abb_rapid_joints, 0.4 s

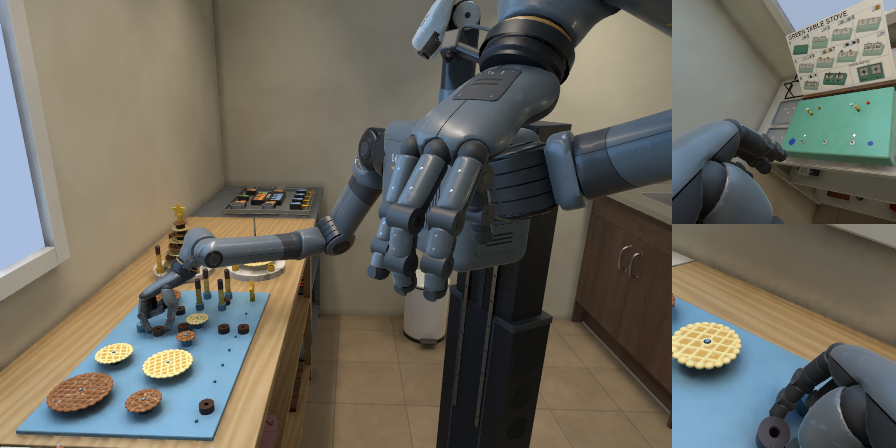R joints 7 30 -7 93 26 -57 39, 606 -342 31, 9 33 -94, 93 -37 -4, 11, tips 16 26 123, 25 64 125, 6 44 65, -13 42 57. L joints 80 139 -62 114 -71 72 -160, 393 441 476, 0 0 -100, -94 -34 0, 96, tips 17 13 122, 29 -106 123, 6 -107 125, -18 -107 121. Torso joints 740. Base. Camera 599 706 596, -38 -87 -30, -92 40 1
T_ROB_R: MoveAbsJ [6.9,29.9,-6.6,93.4,26.2,-57.2,39.1], vmax, fine, tool0;
T_ROB_R: g_MoveTo 11.5;
T_ROB_R: Set_thumb [15.9,25.7,123.0];
T_ROB_R: Set_index [25.0,63.6,124.8];
T_ROB_R: Set_middle [5.6,43.7,64.9];
T_ROB_R: Set_ring [-13.4,41.5,57.0];
T_ROB_L: MoveAbsJ [80.2,139.3,-61.8,113.8,-71.4,71.6,-160.0], vmax, fine, tool0;
T_ROB_L: g_MoveTo 96.0;
T_ROB_L: Set_thumb [16.9,12.6,122.0];
T_ROB_L: Set_index [29.1,-106.0,123.5];
T_ROB_L: Set_middle [5.6,-106.9,124.6];
T_ROB_L: Set_ring [-18.0,-107.0,121.0];
Set_torso [739.9];
Set_base [0.0,0.0,0.0];

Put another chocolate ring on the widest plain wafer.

T_ROB_R: MoveAbsJ [5.9,33.1,-2.9,101.8,29.3,-64.9,40.0], vmax, fine, tool0;
T_ROB_R: g_MoveTo 0.0;
T_ROB_R: Set_thumb [17.8,34.6,121.2];
T_ROB_R: Set_index [24.0,54.7,122.3];
T_ROB_R: Set_middle [5.6,44.2,64.0];
T_ROB_R: Set_ring [-13.3,42.0,56.7];
T_ROB_L: MoveAbsJ [80.2,139.4,-61.8,113.9,-71.4,71.7,-160.0], vmax, fine, tool0;
Set_base [-0.1,0.0,0.0];
